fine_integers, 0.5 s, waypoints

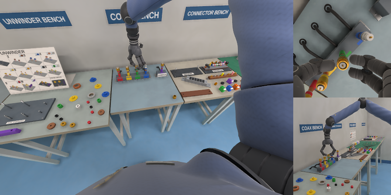R 837 -62 112, -1 0 -100, -79 -61 1, 27, tips 0 -26 158, 15 24 160, -15 24 160. Base. Camera 133 -17 562, 63 -12 -77, -18 -98 0
83663,-6165,11229,28163,-13769,-65,2738,0,-2585,15838,1517,2368,15992,-1517,2439,16002,0,0,0

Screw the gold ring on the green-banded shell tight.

83466,-6129,10829,31357,2389,-120,2851,0,-2670,15837,1517,2310,15980,-1517,2535,15921,-6,6,1
